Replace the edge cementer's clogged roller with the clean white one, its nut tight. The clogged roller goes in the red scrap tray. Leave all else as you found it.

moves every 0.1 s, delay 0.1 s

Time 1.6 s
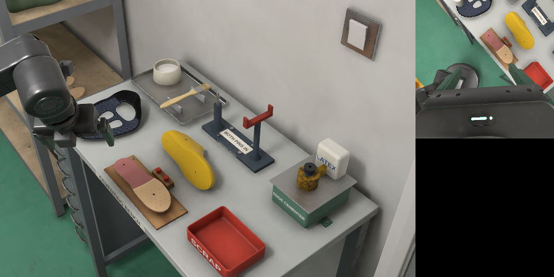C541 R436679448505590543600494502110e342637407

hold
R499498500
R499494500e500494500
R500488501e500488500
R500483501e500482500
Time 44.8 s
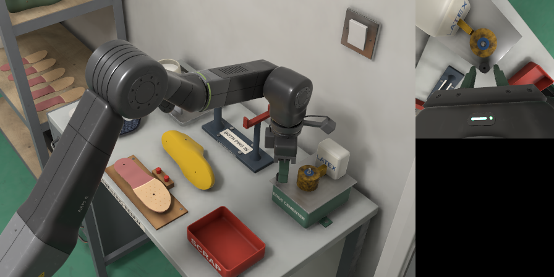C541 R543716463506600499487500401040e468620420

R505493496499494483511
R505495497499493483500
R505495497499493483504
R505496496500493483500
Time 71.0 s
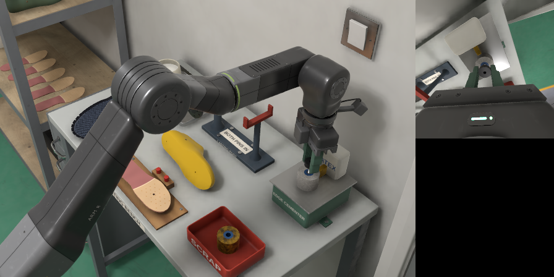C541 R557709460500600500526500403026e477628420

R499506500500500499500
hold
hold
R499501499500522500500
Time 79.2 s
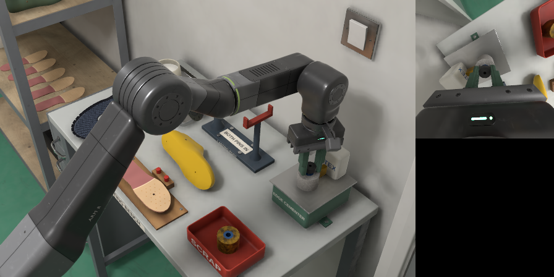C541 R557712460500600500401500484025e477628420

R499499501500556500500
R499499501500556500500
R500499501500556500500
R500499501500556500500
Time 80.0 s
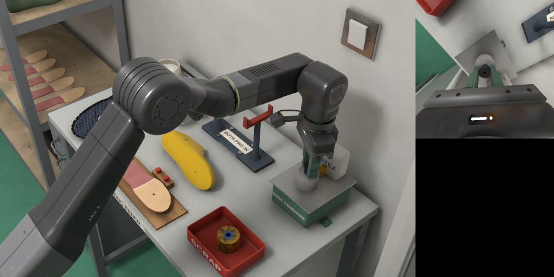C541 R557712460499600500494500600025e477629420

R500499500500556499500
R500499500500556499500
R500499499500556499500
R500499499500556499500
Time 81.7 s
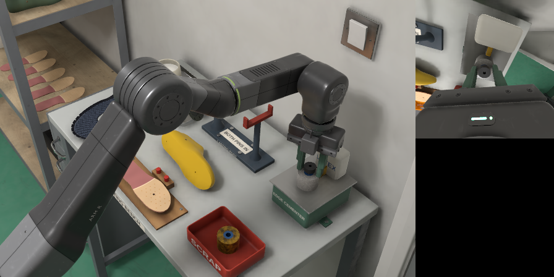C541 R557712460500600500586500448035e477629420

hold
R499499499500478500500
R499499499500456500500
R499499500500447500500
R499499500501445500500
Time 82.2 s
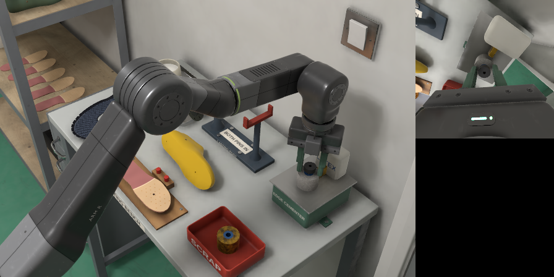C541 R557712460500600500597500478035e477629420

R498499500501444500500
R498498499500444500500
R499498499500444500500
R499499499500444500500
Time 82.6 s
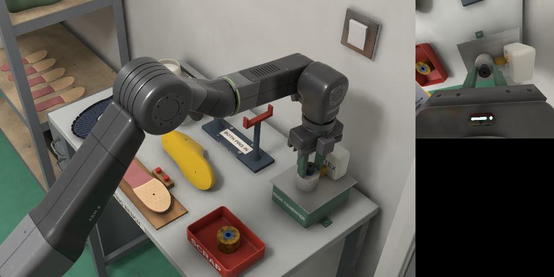C541 R557712460500600500582500557035e477628420

R499500499500444500500
R498499500500444500500
R498499500500444500500
R499499500500444500500
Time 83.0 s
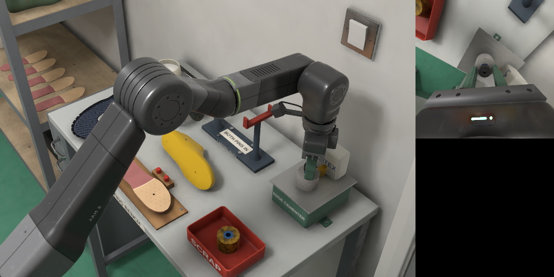C541 R557712460500600500513500599035e477629420

R499499499500444500500
R499499499500444500500
R499498499501444500500
R499499500501444500500
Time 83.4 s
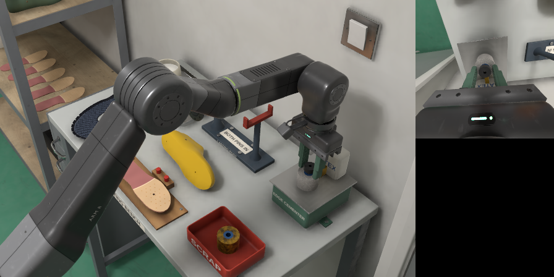C541 R557712460500600500435500576035e477629420

R498499499500444500500
R498499500500444499500
R499498500500445499500
R499499499500445500500
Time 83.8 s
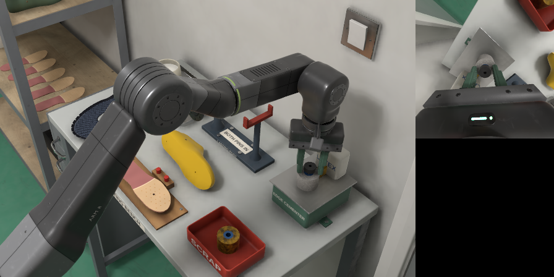C541 R557712460500600500400500502035e477629420

R499499499500444500500
R499499499500444500500
R498499500500444500500
R498499500500444500500
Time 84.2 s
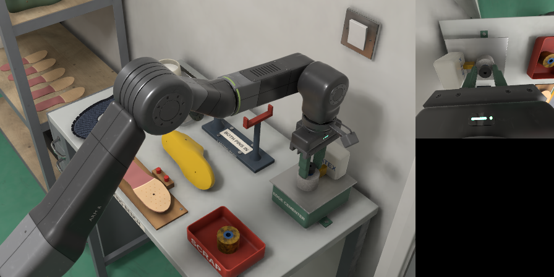C541 R557712460500600500431500428035e477629420

R499499499500444500500
R499499499500447500485
R499499499501462500500
R499499500501478500500
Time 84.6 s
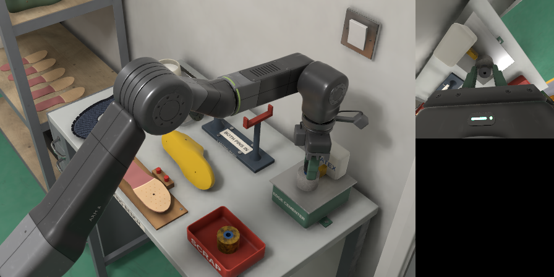C541 R557712460500600499506499400035e477629420

R499498499500490499500
hold
R498499499500500500500
hold
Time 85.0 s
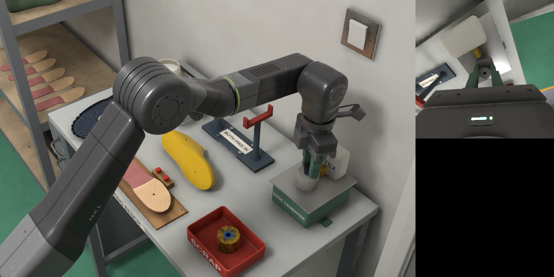C541 R557712460500600500526500403025e477628420

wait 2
R498499499500522500500
R498499499500544500500
R498499499500554500500
R498499500500556500500
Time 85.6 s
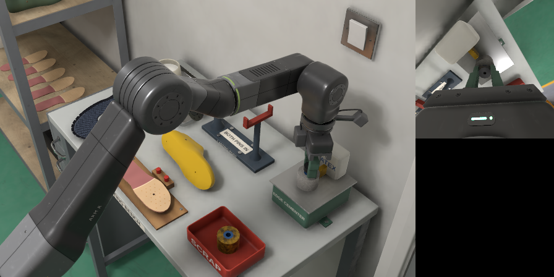C541 R557712460500600500495500400025e477628420

R498499500500557500500
R498499500500556500500
R499499500500556500500
R499499500500556500500
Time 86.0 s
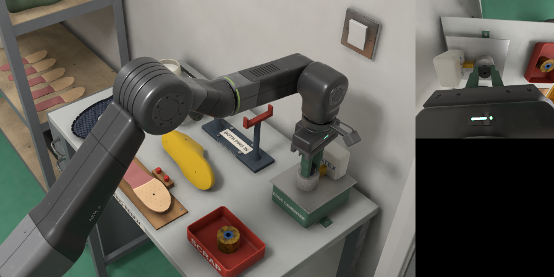C541 R557712460500600500423500437025e477628420

R499499501500556500500
R499499501500556500500
R499499501500556500500
R499499501500556500500
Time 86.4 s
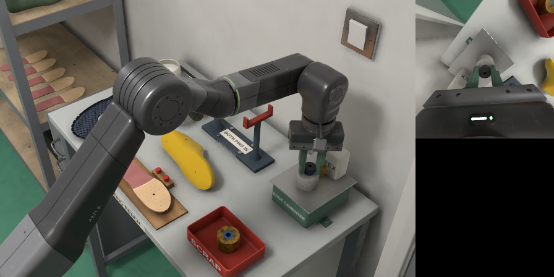C541 R557712460500600500401500515025e477629420

R500499501500556500500
R500499501500556499500
R500499501500556499500
R500499500500556499500
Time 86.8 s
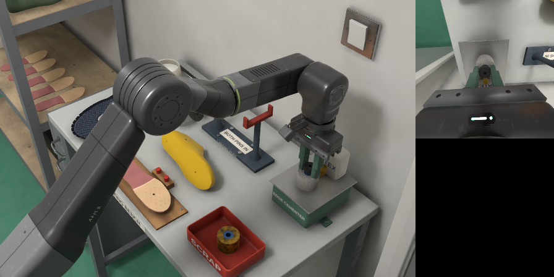C541 R557712460499600500445500583025e477629420

R500499500500556499500
R501499500500556499500
R501499500500556499500
R501499500500556500500
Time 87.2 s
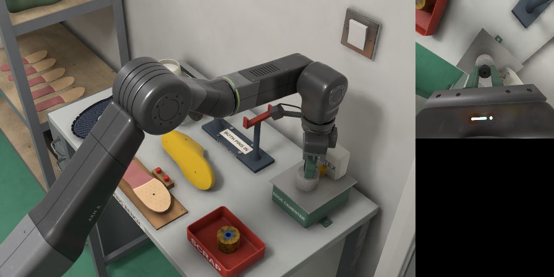C541 R557712460500600500525500597025e477629420

R500499499500556500500
R500499499500556499500
R500499499500556500500
R500499499500556500500
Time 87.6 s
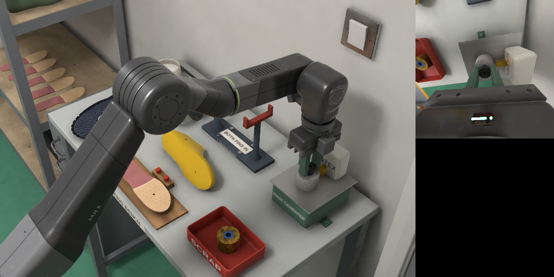C541 R557712461500600500589500546025e477628420

R500499499499556500500
R500499499499553500510
R499499499500538499500
R499499499500522499500
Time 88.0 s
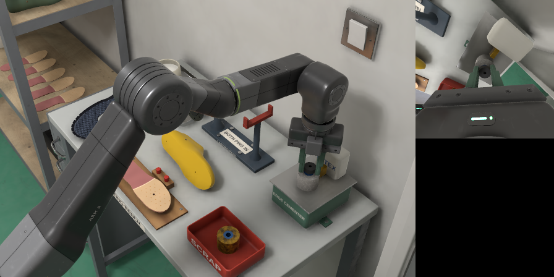C541 R557712461500600500594500467025e477629420

R499499499500510500500
hold
hold
hold
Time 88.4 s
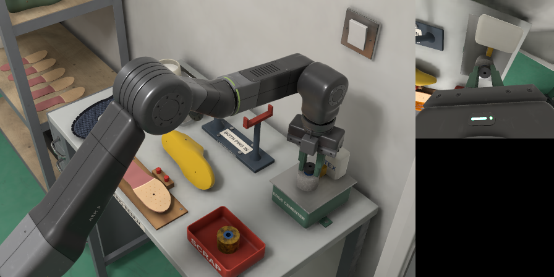C541 R557712461500600501586500448025e477628420

hold
hold
R499499499500478500500
R499499499500456500500
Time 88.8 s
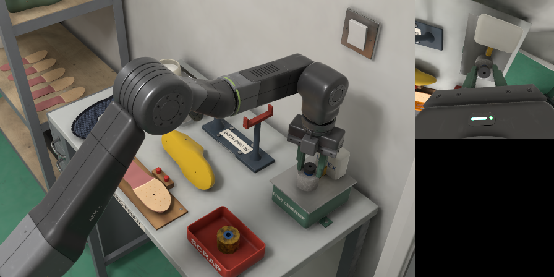C541 R557712460500600500586500448035e477628420

R498499499500447500500
R498498500500445500500
R499498500500444499500
R499499500500444500500
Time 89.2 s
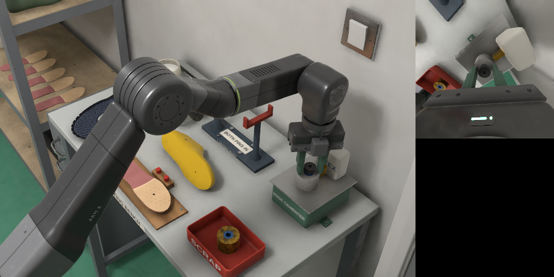C541 R557712460500600500598500518035e477629420

R498499499500444500500
R499499499500444500500
R499499499500444500500
R499499500500444500500
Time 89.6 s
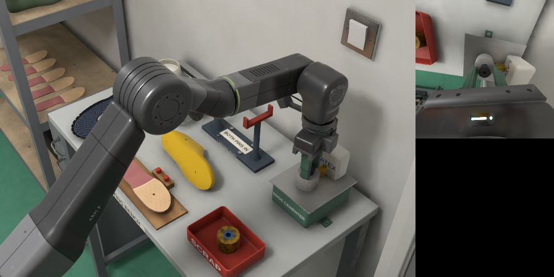C541 R557712460500600500552500585035e477628420

R498499500500444500500
R498499499500444500500
R499499499500444500500
R499499499500444500500
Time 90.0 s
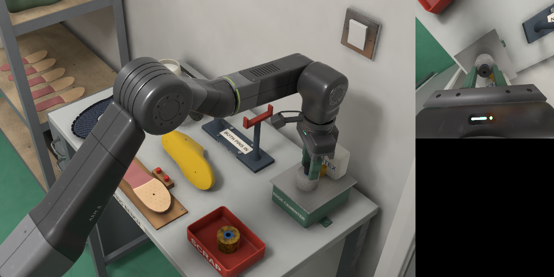C541 R557712460500600500471500596035e477629420

R499499500500444500500
R498499500500445500500
R498499499500445500500
R499499499500444500500
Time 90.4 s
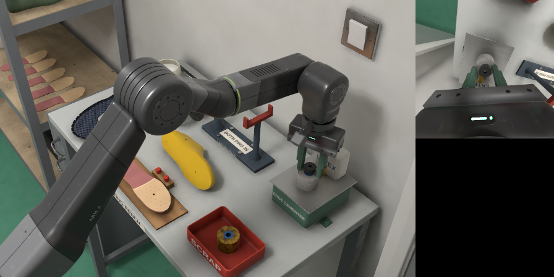C541 R557712460500600500410500543035e477629420

R499498499500444500500
R499499500500444500500
R498499500500444500500
R499499500500444500500
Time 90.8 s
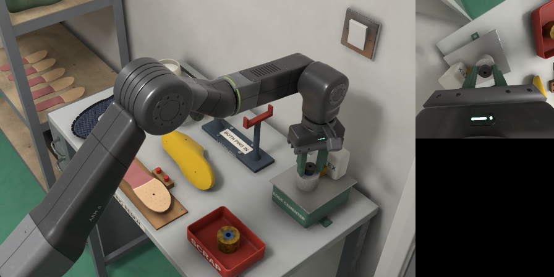C541 R557712460500600500407499462035e477629420

R499499499501444500500
R499499499501444500500
R499498499500444500500
R498499500500447499485
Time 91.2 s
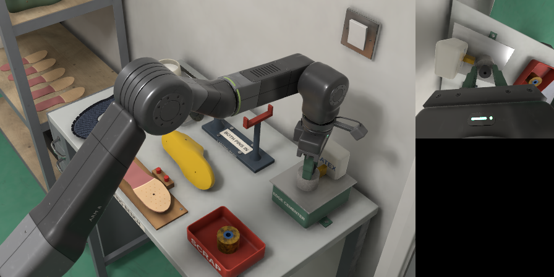C541 R557712460500600500466500406035e477629420

R498499500500462500500
R499498499500478500500
R499499499500490500500
hold
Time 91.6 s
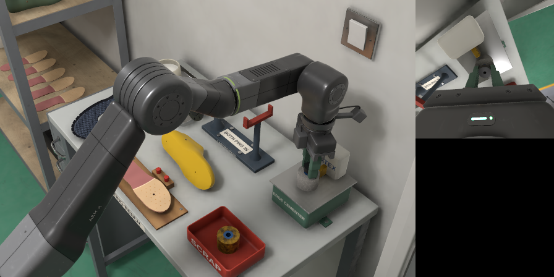C541 R557712460500600500524500403026e477629420

hold
hold
hold
R499499499500522500500
R499499499500544500500
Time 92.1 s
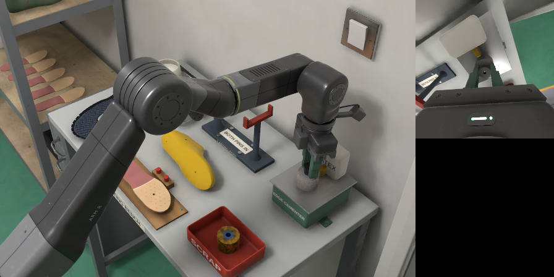C541 R557712460500600499523500403025e477629420

R499499500500554499500
R499499500500555499500
R499499500500556500500
R499499500500556500500
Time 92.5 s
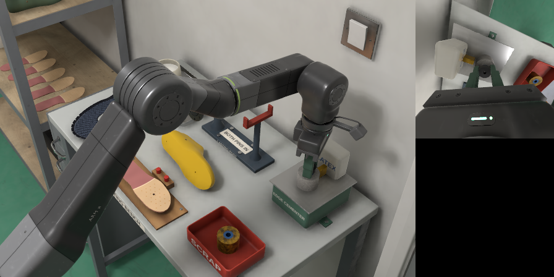C541 R557712460500600500446500416025e477629420

R499499500500556499500
R499499500500556500500
R499499500500556500500
R499499500500556499500
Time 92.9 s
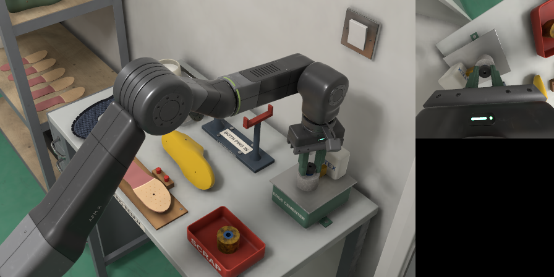C541 R557712460499600500401499484025e477629420

R499499500500556500500
R499499500500556500500
R500499500500556500500
R500499500500556500500
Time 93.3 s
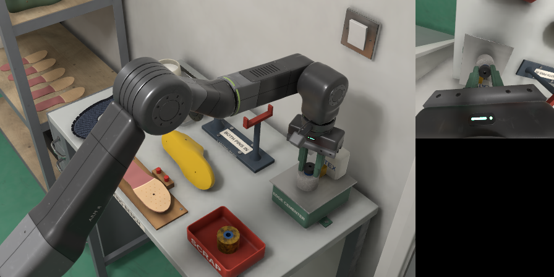C541 R557712460499600500422499562025e477629420

R500499500500556499500
R500499500500556499500
R500499500500556500500
R500499500500556500500
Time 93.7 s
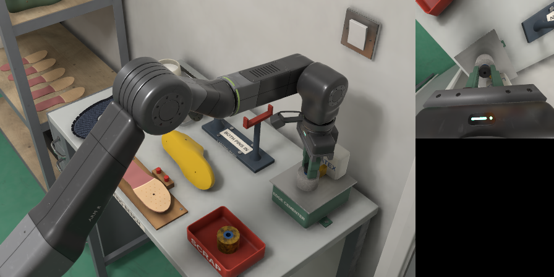C541 R557712460500600501494499600025e477628420

R500499500499556500500
R500499500499556500500
R500499499500556500500
R500499499500556500500
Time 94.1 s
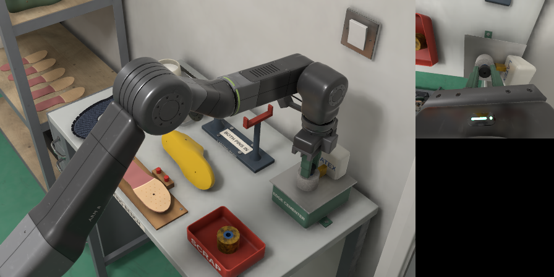C541 R557712460500600500570500571025e477629420

R500499499500556500500
R500499499500556500500
R500499499499556500500
R499499499499553500510
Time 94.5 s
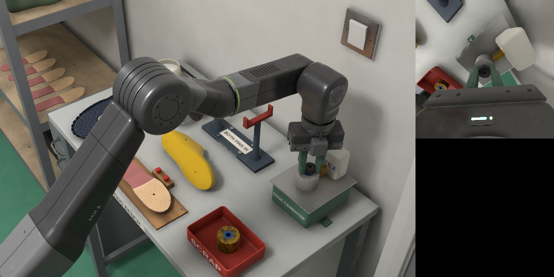C541 R557712460500600500600500496025e477628420

R499499499500538500500
R499499499500522500500
R499499499500510499500
hold
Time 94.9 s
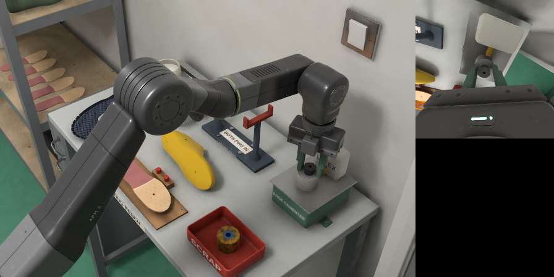C541 R557712460500600500586500449035e477629420

hold
hold
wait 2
R499499500500478500500
R499499500500457500500
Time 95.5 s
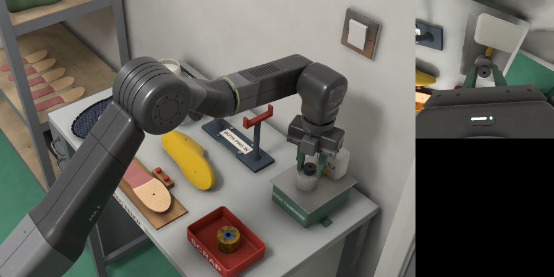C541 R557712460500600500586500448035e477628420

R499499500500449500500
R498498499500449500500
R498499499500449500500
R499499499500449500500
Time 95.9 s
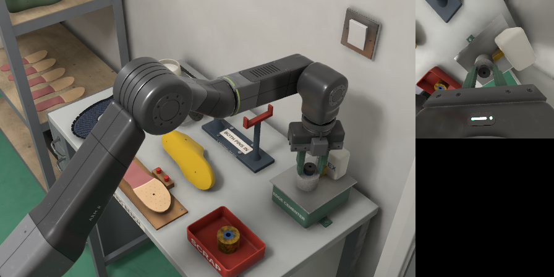C541 R557712460500600500599500515035e477628420

R499499500500448500500
R499499500500448500500
R498499499500449500500
R498499499500449500500
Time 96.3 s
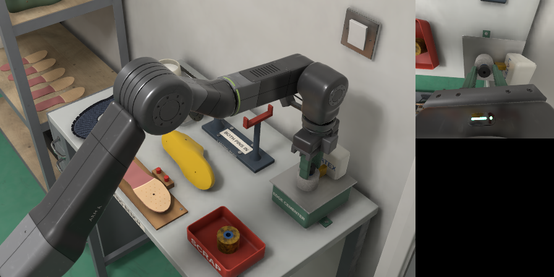C541 R557712460500600500560500580035e477629420

R499498499500448500500
R499499500500448500500
R499499500500449500500
R498499499500449500500
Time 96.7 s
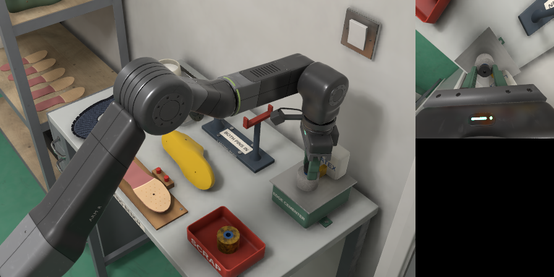C541 R557712460500600500488500599035e477629420

R498499499500448500500
R499499499500448500500
R499499500500449500500
R499499499500449500500
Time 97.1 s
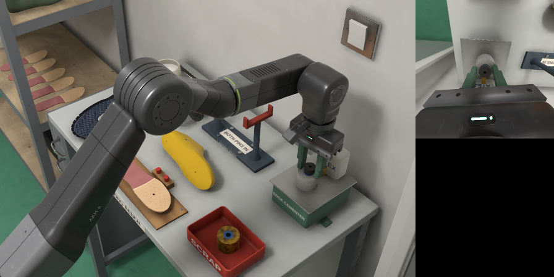C541 R557712460499600500422500562035e477629420

R498499499500448500500
R499499499500448500500
R499499500501449500500
R499499500501449500500
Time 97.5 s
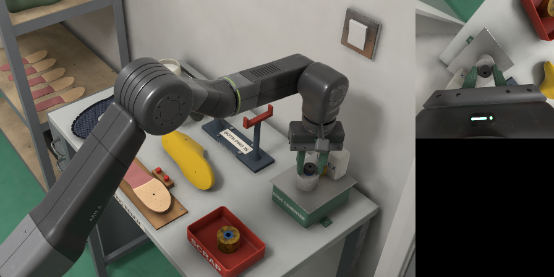C541 R557712460499600499400499490035e477629420

R498498499500449499500
R498498499500451499479
R499499500500464500500
R499499500500479500500
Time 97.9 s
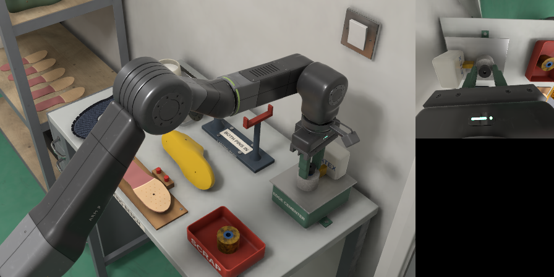C541 R557712460500600500434500425035e477628420

R499499500500491500500
R498499499500497500500
R499499500
hold
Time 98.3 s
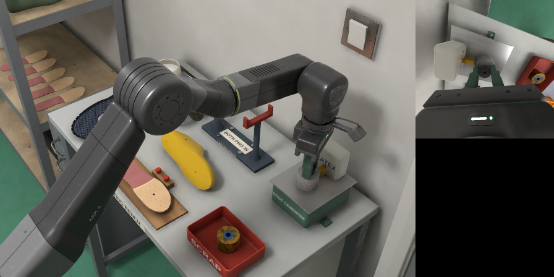C541 R557712460500600500450499413026e477629420

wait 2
R499499500500521500500
R499499500500542499500
R499499500500550499500
R499499500500550500500
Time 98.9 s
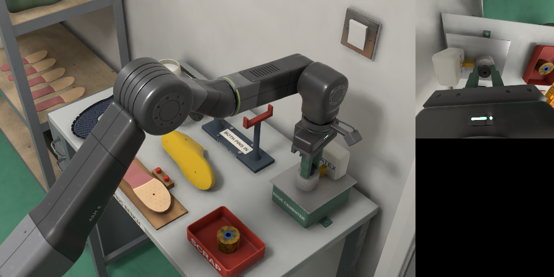C541 R557712460500600500427500432026e477629420

R499499500500550500500
R499499500500551499500
R499499500500551499500
R499499500500550500500
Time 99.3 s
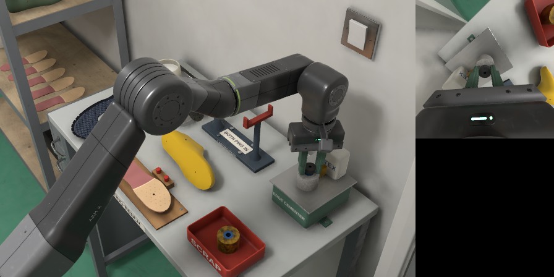C541 R557712460500600500400500500026e477629420

R499499500500550500500
R500499500500550499500
R500499500500550499500
R500499500500550499500
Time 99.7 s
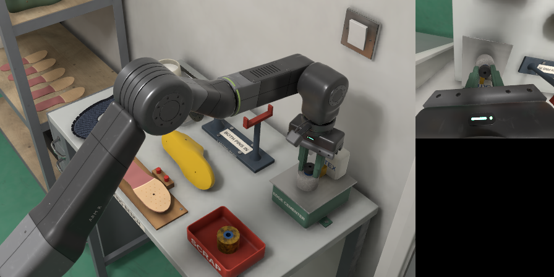C541 R557712460499600500427499568026e477629420

R500499500500551499500
R500499500500551500500
R500499500500550500500
R500499500499549500500
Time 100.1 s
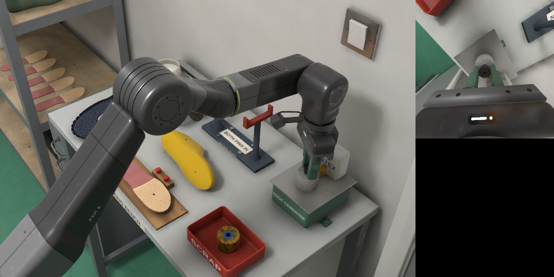C541 R557712460499600501494499600026e477629420

R500499500499545500500
R500499500499540499500
R500499500500534499500
R500499500500530500500
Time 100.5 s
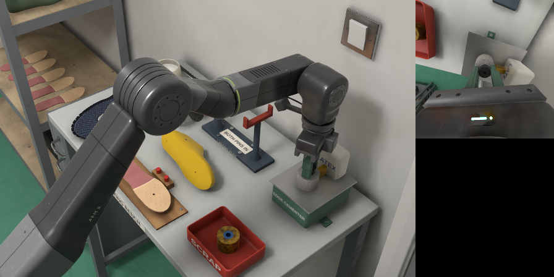C541 R557712460500600500557500582026e477629420

R500499499500529500500
R500499499500528500500
R499499500500527500500
R499499501500526499500
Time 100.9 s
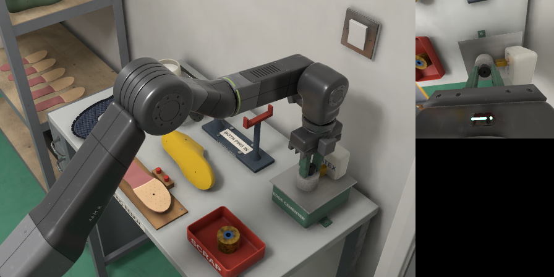C541 R557713460499600500585500552027e477629420

R499499501500521499500
R499499500500516499500
R500499500500510500500
hold
